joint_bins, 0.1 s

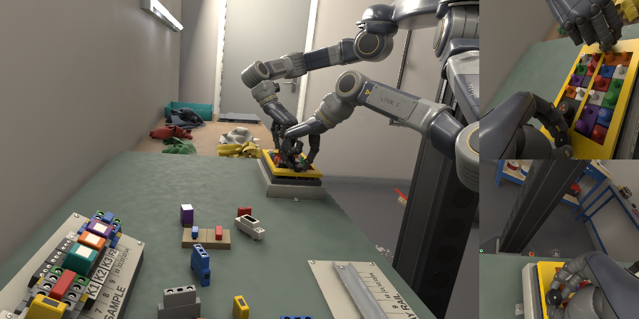R joints 42 73 -99 90 110 -85 -97, 359 -119 938, 1 -1 -100, -81 59 -1, 15, tips 14 31 124, 24 63 124, 3 59 123, -10 40 60, -21 40 55. L joints 67 47 -110 127 29 -69 27, 356 81 938, 0 0 -100, -80 60 0, 17, tips 16 -30 124, 23 -62 124, 5 -63 124, -10 -40 60, -21 -40 54. Torso joints 647. Base. Camera 589 899 1179, -9 -96 -28, -99 7 8

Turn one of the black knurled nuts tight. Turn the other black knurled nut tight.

144 126 125 142 119 148 160 4 127 121 132 128 131 129 128 131 130 128 128 127 128 128 128 122 145 133 117 174 142 77 8 127 132 130 128 126 129 128 126 129 128 128 127 128 128 128 128 128 128 128
